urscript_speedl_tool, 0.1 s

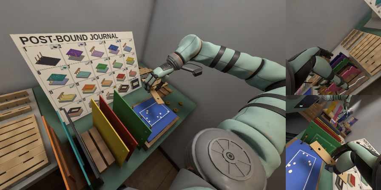R 97 257 303, -13 98 -12, -88 -17 -44, 23, tips 14 22 104, 17 57 105, 3 57 105. L -386 179 -72, 0 100 0, 68 0 -73, 81, tips 13 10 103, 18 -89 104, 3 -90 105. Base. Head -44 32. Camera 413, 15 69 71, 98 -22 0

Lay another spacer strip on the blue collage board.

speedl(in_tool([0.144, 0.155, 0.062, 0.02, 0.10, -0.57]), a=5) # right
rq_move(231) # right
set_thumb([0.000, 0.000, 0.000]) # right
set_index([0.000, 0.000, 0.000]) # right
set_middle([0.000, 0.000, 0.000]) # right
speedl(in_tool([0.000, 0.000, 0.000, 0.00, 0.00, 0.00]), a=5) # left
rq_move(0) # left
set_thumb([0.000, 0.000, 0.000]) # left
set_index([0.000, 0.000, 0.000]) # left
set_middle([0.000, 0.000, 0.000]) # left
set_base([0.000, 0.000, 0.00])
set_head([0.00, 0.00])
